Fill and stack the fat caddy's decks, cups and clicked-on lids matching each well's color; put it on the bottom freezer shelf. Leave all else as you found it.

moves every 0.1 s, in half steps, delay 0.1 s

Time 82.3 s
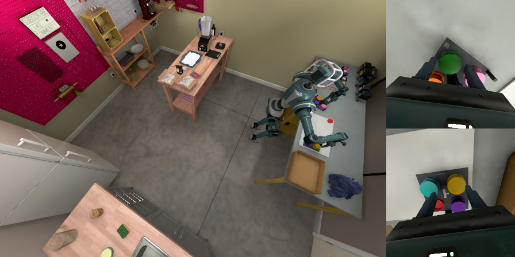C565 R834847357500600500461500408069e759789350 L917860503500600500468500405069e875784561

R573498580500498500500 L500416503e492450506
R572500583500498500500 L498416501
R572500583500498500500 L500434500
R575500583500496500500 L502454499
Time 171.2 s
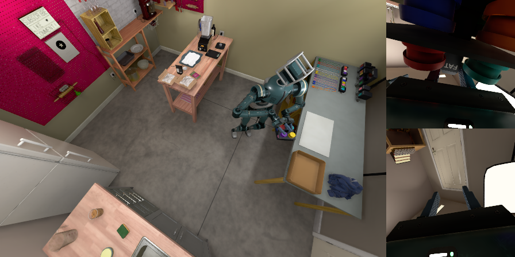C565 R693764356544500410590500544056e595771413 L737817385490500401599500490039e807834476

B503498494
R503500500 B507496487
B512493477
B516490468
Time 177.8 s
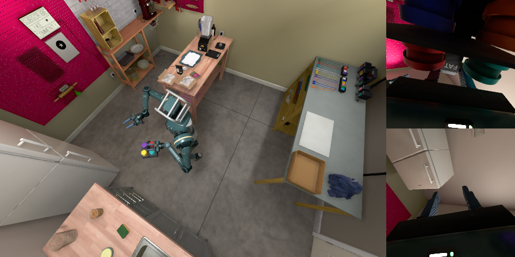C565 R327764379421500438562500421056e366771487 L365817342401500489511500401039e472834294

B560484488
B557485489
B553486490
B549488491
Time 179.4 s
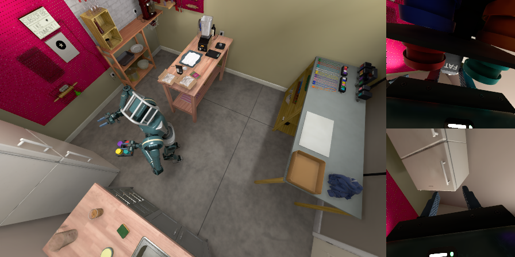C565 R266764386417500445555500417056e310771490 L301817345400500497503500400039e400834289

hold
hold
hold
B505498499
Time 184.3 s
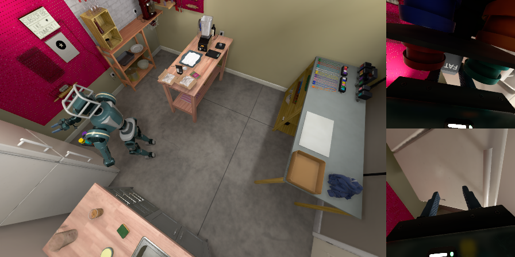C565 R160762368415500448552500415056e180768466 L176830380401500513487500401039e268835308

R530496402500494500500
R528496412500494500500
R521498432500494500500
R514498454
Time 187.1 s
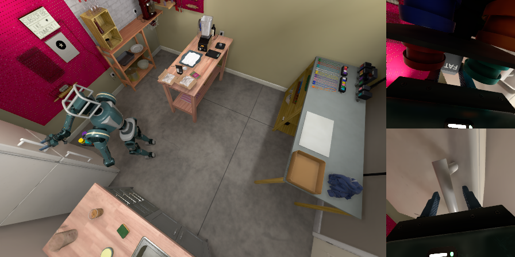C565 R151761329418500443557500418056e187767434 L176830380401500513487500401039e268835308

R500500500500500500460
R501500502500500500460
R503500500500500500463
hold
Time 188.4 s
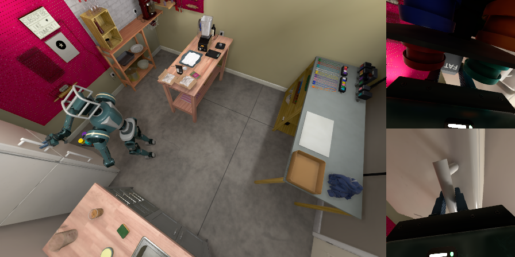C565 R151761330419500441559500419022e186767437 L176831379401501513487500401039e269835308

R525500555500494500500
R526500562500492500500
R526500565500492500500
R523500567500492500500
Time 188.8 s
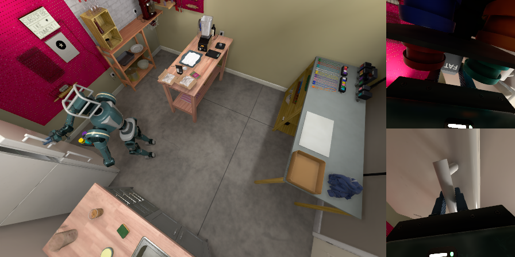C565 R155761340423500436564500423022e183767446 L176830381401500514486500401039e268835308

R523500577500490500500
R526500590500488500500
R524500597500486500500
R521500597500486500500
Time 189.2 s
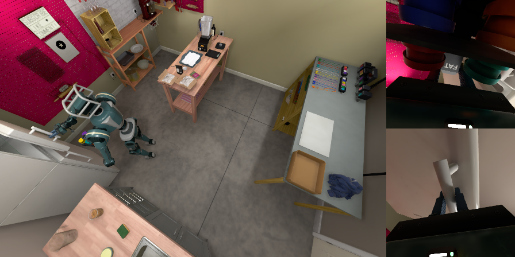C565 R161761357431500428572500431022e180768465 L176830380401500514486500401039e268835308

R517500598500486500500
R514500598500486500500
R510500599500486500500
R507500599500486500500
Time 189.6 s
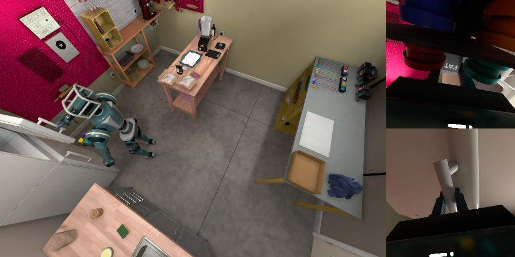C565 R165761377441500419581500441022e185769491 L176830380401500514486500401039e268835308

R503500600500486500500
R500500599500488500500
R496502600500488500500
R493502597502488499500
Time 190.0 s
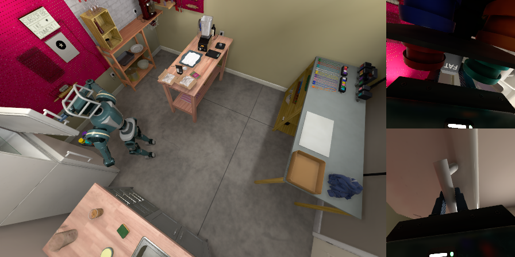C565 R167761397452500412588500452022e200769517 L176830380401500514486500401039e268835308

R491504591502488499500
R487504584500490500500
R484502584500490500500
R481502589500490500500e571470532
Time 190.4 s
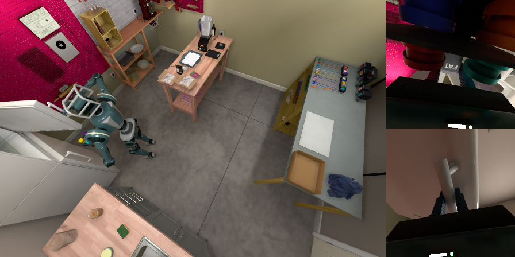C565 R166761416463500407593500463022e219762532 L176830380401500513487500401039e268835308

R476502599500488500500e564494530
R473500601500488500500e549518524
R470500598500488500500e531524515
R466500596500488500500e515526508
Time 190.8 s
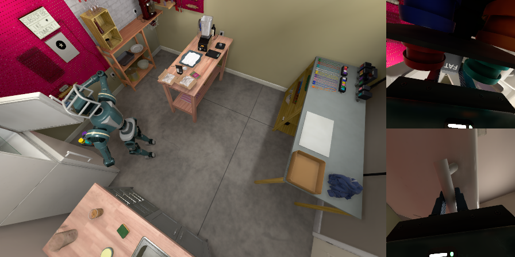C565 R162761435475500403597500475022e231759537 L176830380401500513487500401039e269835308

R464500593500488500500
R461500590499488498500
R463500581499490498500
R466500568500492500500
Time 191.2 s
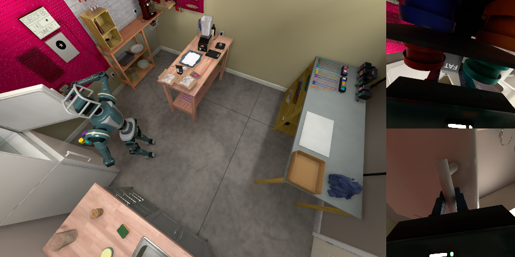C565 R156761455487500401599500487022e232762538 L176830380401500513487500401039e269835308

R471500553500496500500
R477500538500498500500
R482500523
hold
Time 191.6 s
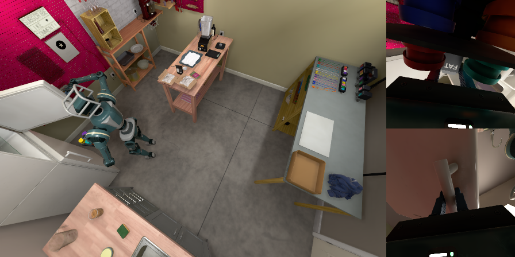C565 R152761465494500400600500494022e228761537 L176830380401500513487500401039e269835308

R493500504
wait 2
L490484498501498502500
L479468497501494502500
L464448494500490503500
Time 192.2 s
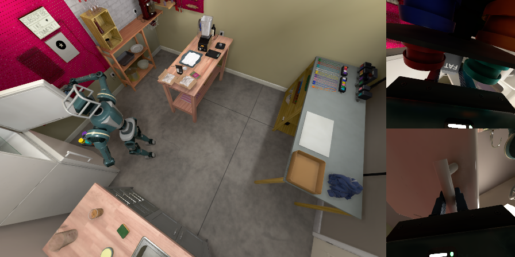C565 R152761465494500400600501494022e228761536 L176830380401501513487500401039e268835309

L452438493500486503500e445512528
L443426491500482503500e432510537
L438420489501482502500e424508546
L436414489501482502500e419504550
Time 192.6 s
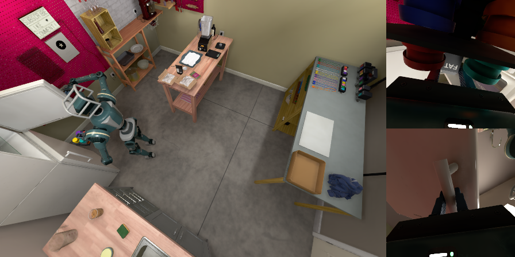C565 R152761465494500400600501494022e228761536 L166818378400500503497500400039e257837315

L437416490500482503500e416498552
L437416490500480503500e416488555
L436418489501480502500e416480555
L433418489501480502500e414472556
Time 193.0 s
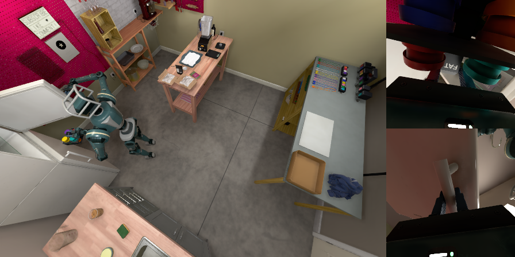C565 R152761465494500400600501494022e228761536 L152801376401500488512499401039e240837326

L433422489500478503500e415466558
L433426491500476503500e423460557
L433432491500478503500e429452552
L434440493501484502500e440450540
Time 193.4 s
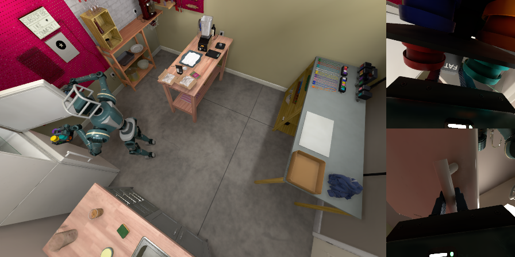C565 R152761466494500400600501494022e228761536 L138785374404500471529500404039e222830338

L432446494501490502500e446452529
L432450497500494503500e454452526
L431454498498494501500e455448525
L432460497498492501500e461448525
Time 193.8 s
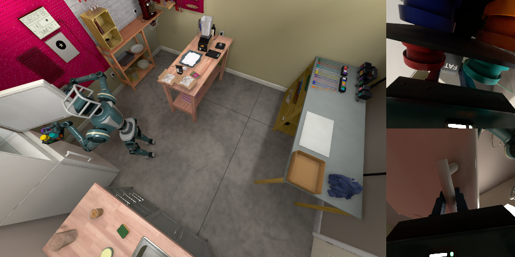C565 R152761466494500400600501494022e228761536 L123774372407500462538501407039e211820346

L436468499498494501500e467452523
L450476500498496501500e476462518
L467484499500496503500e483474511
L483490499
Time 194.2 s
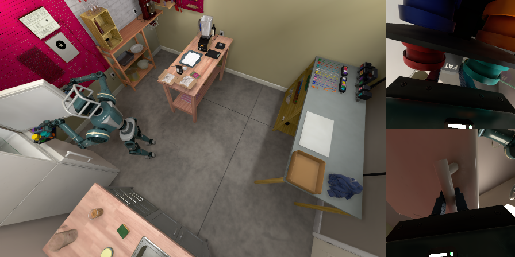C565 R152761466494500400600501494022e228761536 L110768372409500458542500409039e204810351

hold
hold
hold
L498498486498496501500
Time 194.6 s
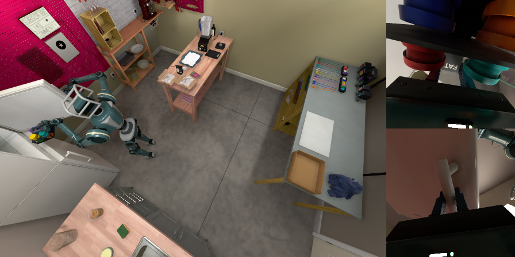C565 R152761466494500400600501494022e228761536 L108767372410500457543500410039e203808352

L494498468498492501500
L491500445500486500500
L487500432500482500500
L487500419498478501500e495488475
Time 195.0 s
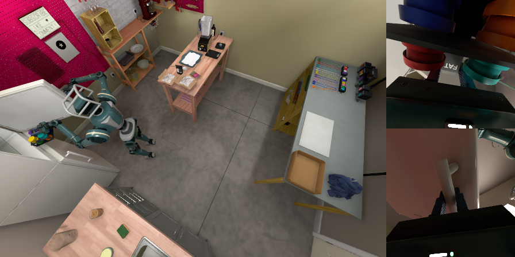C565 R152761466494500400600501494022e228761536 L106768364413500450550500413039e202808351

L486500415498478501500e494484474
L485500411501476502500e493484477
L486502412501476502500e492482481
L486502412498476501500e492480481
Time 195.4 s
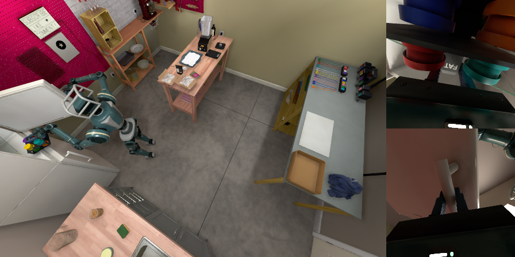C565 R152761466494500400600501494022e228761536 L103768345423500436564501423039e201805346

L486500412498476501500e491476484
L486500412500476500500e491474486
L486500415500478500500e488468489
L488500421500476500500e488464495
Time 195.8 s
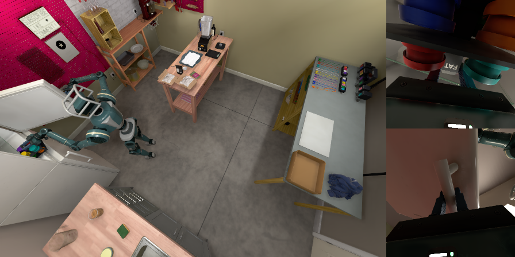C565 R152761466494500400600501494022e228761536 L100769327436500424576500436039e199800343

L489500428500476500500e486458502
L488500439500482500500e486460502
L486500449500490500500e490466498
L483500454e492470496
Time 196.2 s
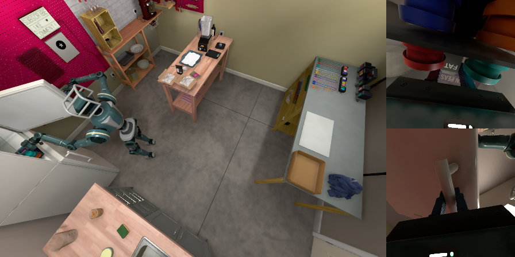C565 R152761466494500400600501494022e228761536 L097770312448500415585500448039e196792342

L481500456e493472495
L479500460498500501500e493468498
L480502464
L485506476
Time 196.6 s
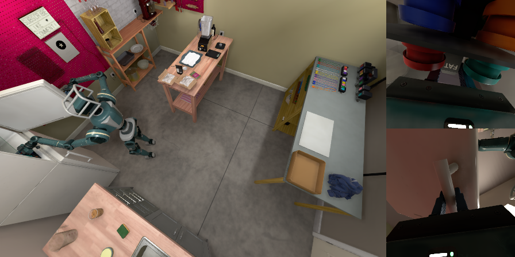C565 R152761466494500400600501494022e228761536 L093771302449500414586501449039e195786341

L491508486
L495512494
L497514500500500500521
L498510501
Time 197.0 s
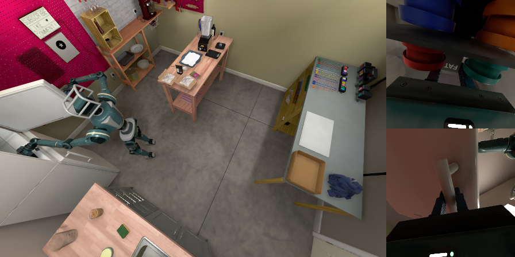C565 R152761466494500400600501494022e228761536 L091774299448499414586500448039e194782342

L500508500
hold
hold
hold
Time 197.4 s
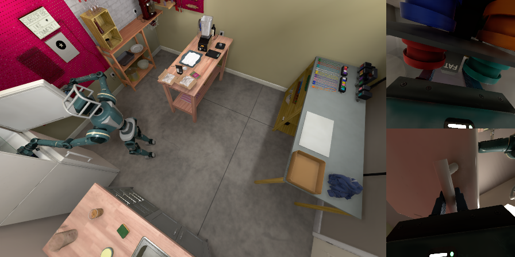C565 R152761466494500400600501494022e228761536 L091775299448500414586500448060e194782343

L500502503
L507496515499504498500
L517490533500508500500
L527486548500512500500
L533480564500514500500
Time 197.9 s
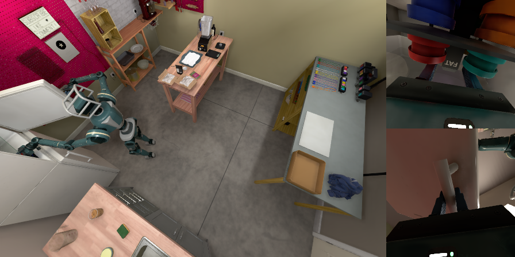C565 R152761466494500400600501494022e228761536 L093774302446500416584500446060e196788340

L537478576500518500500e522554486
L538480586500520500500e522546489
L538482588498522501500
L535484583498520501500
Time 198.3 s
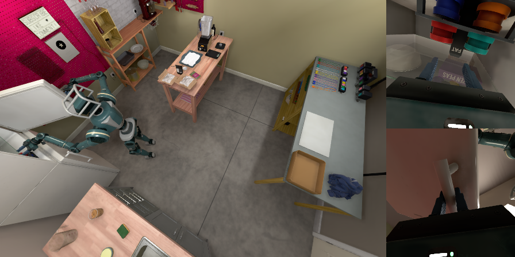C565 R152761466494500400600501494022e228761536 L101770318436500423577500436060e200800337

L527486566500514500500
L517490546500510500500
L507496523
hold
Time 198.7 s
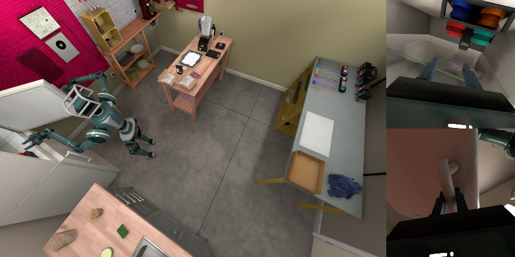C565 R151761466494500400600501494022e228761536 L107767332427500431569500427060e203806339

hold
hold
L500500500
hold
L499502511500502500500
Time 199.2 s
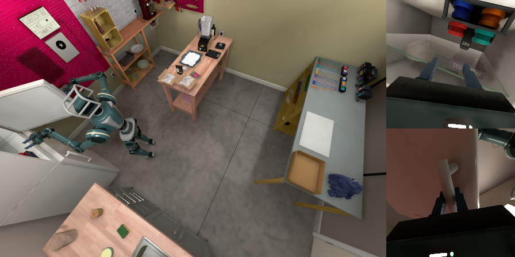C565 R151761466494500400600501494022e228761536 L107767333427500432568500427060e203806339

L499502530500506500500e498500504
L499500555499514498500
L500498578500518500500
L500500599500522500500e500506534
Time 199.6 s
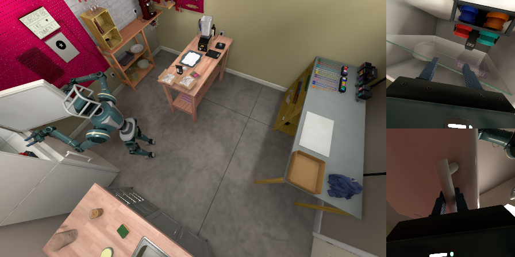C565 R151761466494500400600501494022e228761536 L108767341423500437563500423060e203807340

L502502608500524500500e500504534
L511504606500526500500e504510530
L524508603500528500500e511520525
L546516579500524500500e521536509
